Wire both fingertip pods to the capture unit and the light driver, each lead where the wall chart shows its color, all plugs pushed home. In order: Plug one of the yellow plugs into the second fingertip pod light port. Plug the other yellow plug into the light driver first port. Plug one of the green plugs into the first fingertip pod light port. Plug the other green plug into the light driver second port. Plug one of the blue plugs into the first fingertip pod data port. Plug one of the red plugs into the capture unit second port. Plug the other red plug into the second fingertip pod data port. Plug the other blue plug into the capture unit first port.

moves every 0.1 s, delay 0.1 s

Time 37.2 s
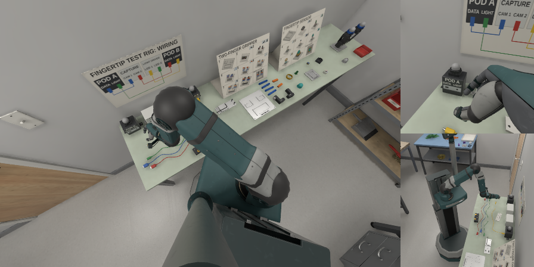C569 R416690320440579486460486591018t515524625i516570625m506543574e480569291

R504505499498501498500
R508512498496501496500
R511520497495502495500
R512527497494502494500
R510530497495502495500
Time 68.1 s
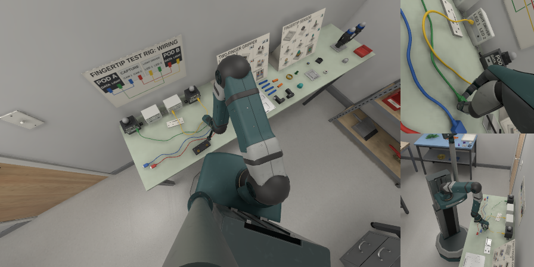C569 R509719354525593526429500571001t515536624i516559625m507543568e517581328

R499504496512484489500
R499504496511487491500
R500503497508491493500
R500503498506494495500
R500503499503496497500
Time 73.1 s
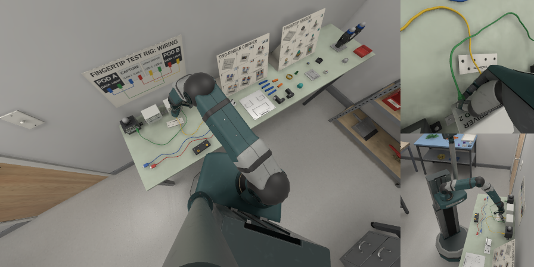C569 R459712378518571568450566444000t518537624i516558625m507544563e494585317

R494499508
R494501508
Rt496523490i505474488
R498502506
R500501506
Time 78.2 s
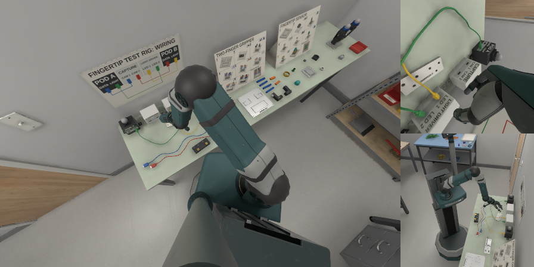C569 R445690358500556583406528481022t515521624i515573626m506544574e491565303

B468501464
R501500500 B463502460
B458502454
B453502449
B449503445
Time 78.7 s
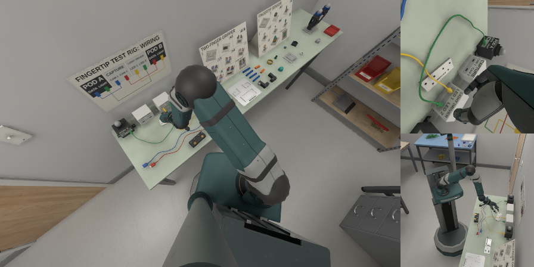C569 R446690359500556583406528481022t515521624i515573626m506544574e491565303

R500499500 B445503441
B441504438
B438504434
B435505432
R501500500 B432505430
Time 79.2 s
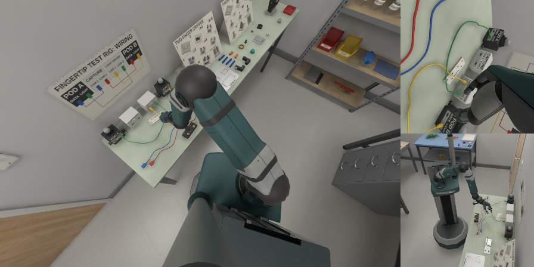C569 R446689359500556583406528481022t515521624i515573626m506544574e491565303

B430505428
B428505427
R500500500500500500500 B426506424
B425506422
R500500500 B425506422
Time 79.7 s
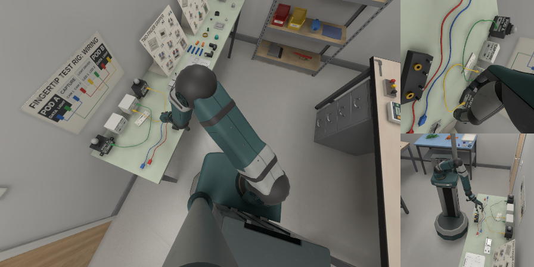C569 R446689359500556583406528481022t515521624i515573626m506544574e492565303

B424506423
B424506423
B424506423
B426506423
B428506425
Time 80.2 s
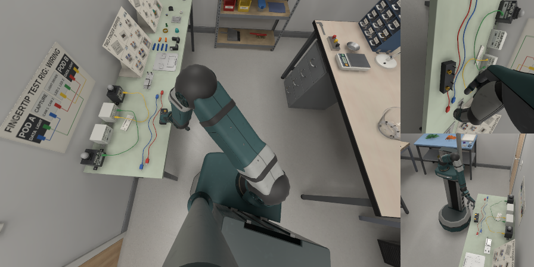C569 R446689359500556583406529481022t515521624i515573626m506544574e492565304

B429506427
B431505431
B433505433
B436505435
B440505438
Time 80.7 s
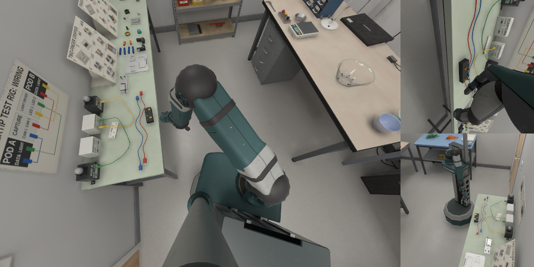C569 R446689359500556583406529481022t515521624i515573626m506544574e492565304

B444504443
B447504448
R499500500 B451503454
B456503458
B461502463
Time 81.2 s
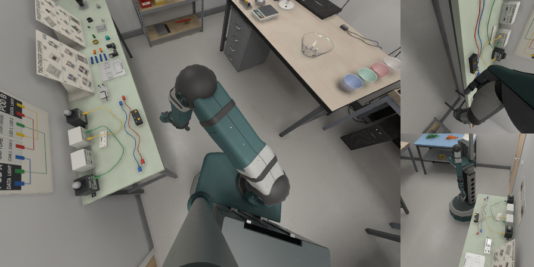C569 R446689359500556583406529481022t515521624i515573626m506544574e492565304

B466502469
R500500500 B471501476
B476501481
B481501486
R500500500 B487501490
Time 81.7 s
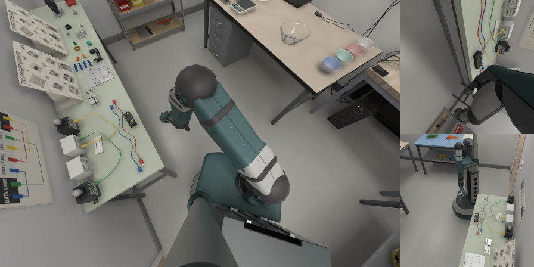C569 R446689359500556583406528481022t515521624i515573626m506544574e492565303

B492501495
B496500499
B491500506
R500500500 B479500515
B465500527
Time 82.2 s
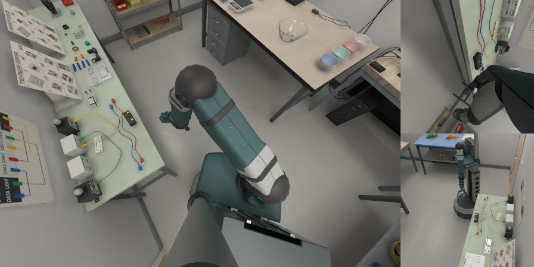C569 R445690358500556583406528481022t515521624i515573626m506544574e491565301

R498499496 B453498541
B444497550
B439497553
R500499499 B437496552
B439496552
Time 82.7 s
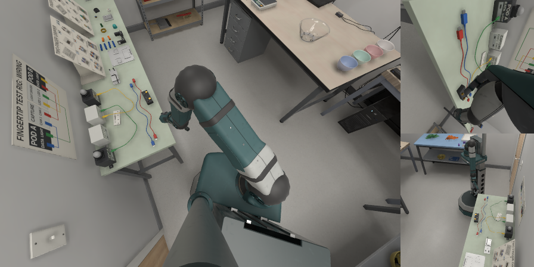C569 R445690359500556583406528481022t515521624i515573626m506544574e491565303

R500499500500500500500 B443496547
B450497540
R502500501 B460497531
B473498520
B487498508
